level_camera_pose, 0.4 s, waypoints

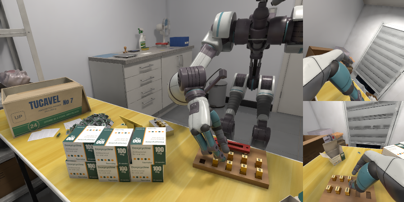R 186 335 432, 49 81 -31, -56 3 -83, 9, tips 21 37 153, 23 79 155, 9 54 93. L 405 -71 551, -81 44 -39, -36 15 92, 119, tips 21 14 152, 30 -130 154, 6 -130 154. Camera 396, -2 37 93, 100 5 0
R546584358549581469444503417009t500500500i500500500m500500500 L601482388419544461464515592119t500500500i500500500m500500500

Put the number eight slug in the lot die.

R549588355548582469443502418009
